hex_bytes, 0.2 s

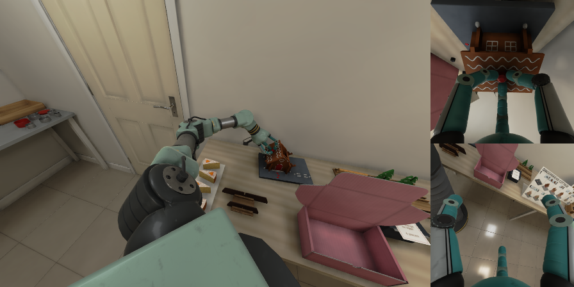R 375 195 -338, 30 65 70, 92 0 -39, 142, tips 0 -82 147, 71 41 147, -71 41 147. L 306 528 576, 69 71 -15, -18 37 91, 17, tips 0 17 144, 14 -8 144, -14 -8 144. Base. Head 62 40. Camera 1447, 0 64 76, 100 0 0

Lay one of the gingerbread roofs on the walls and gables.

800800800800800800000800800800800800800800800800800800800800800800FE88007CC7F27D48237F182A81F7F0800800800800800
